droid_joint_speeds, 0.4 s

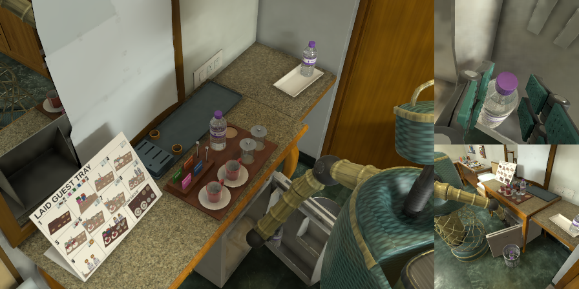R joints 61 -13 29 59 56 80 -19, 643 21 299, 50 -63 -59, -78 -63 0, 41. Torso joints 567. Base. Camera -419 646 2178, 64 -20 -74, -30 -95 0

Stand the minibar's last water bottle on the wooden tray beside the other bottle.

[-0.07, 0.04, -0.04, -0.15, -0.03, -0.11, -0.06, 0.64, 0.000, 0.000, 0.000, 0.000]
